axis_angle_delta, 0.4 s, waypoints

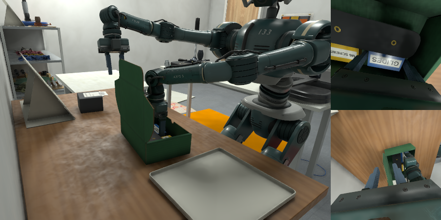R 625 -178 240, 0 26 -97, -100 0 0, 37. L 514 -52 25, -2 -1 -100, 1 -100 1, 99. Base. Camera 859 675 399, -44 -83 -34, -89 46 3

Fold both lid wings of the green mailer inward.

right position: 0.0 0.0 0.0
left position: 0.3 1.4 8.9; rotation: 0.03 -0.24 -0.97 3.8
base: 0.0 0.0 0.0
